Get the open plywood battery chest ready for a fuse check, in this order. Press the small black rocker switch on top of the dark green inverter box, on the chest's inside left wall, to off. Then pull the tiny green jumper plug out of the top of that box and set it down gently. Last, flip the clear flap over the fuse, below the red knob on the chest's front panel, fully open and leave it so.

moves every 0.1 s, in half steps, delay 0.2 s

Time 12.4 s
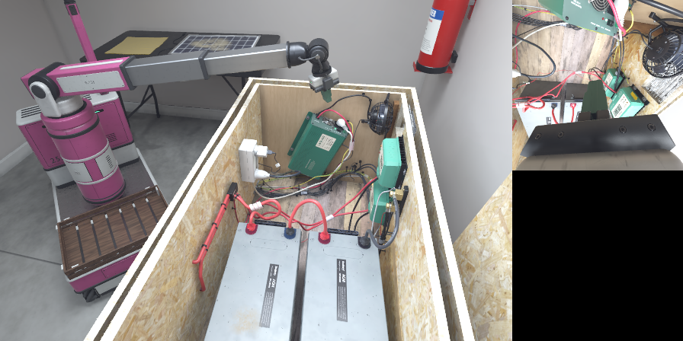C540 R561654532523597501593478529000e522607536

R562586502504500513500
R543576504
R527556505
R510530503
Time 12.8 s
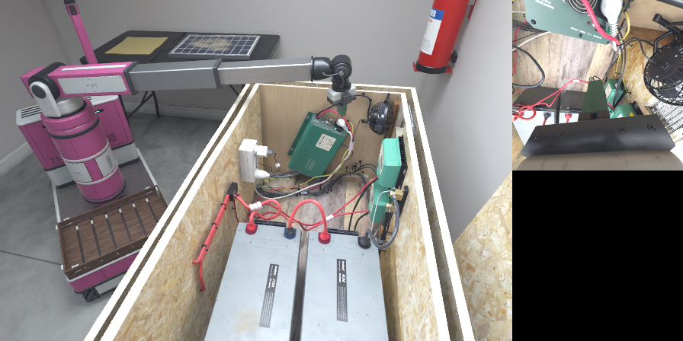C540 R575671533512599504595487528000e543621535

hold
hold
hold
hold
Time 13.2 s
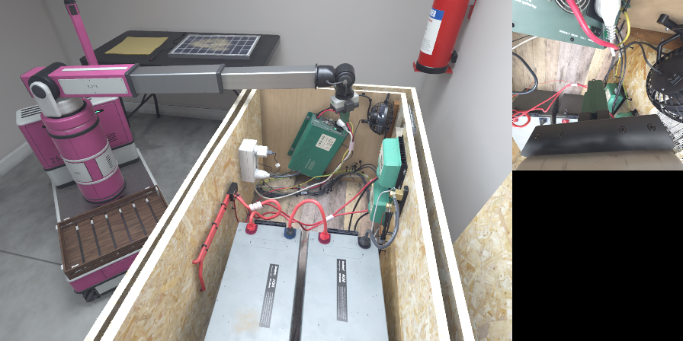C540 R578677533512599504595487528000e547628535

hold
hold
R499494497
R499492497
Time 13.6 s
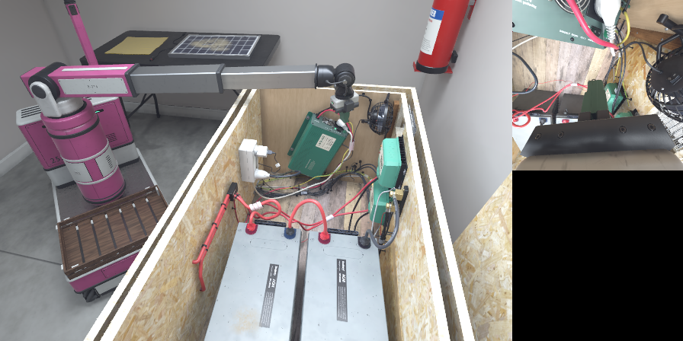C540 R578677533512599504595487528000e547628535

hold
R498496499
hold
hold
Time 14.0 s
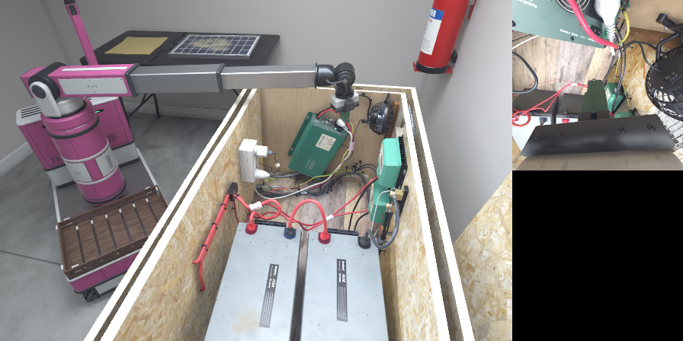C540 R578676533512599504595487528000e547628535

hold
hold
hold
hold
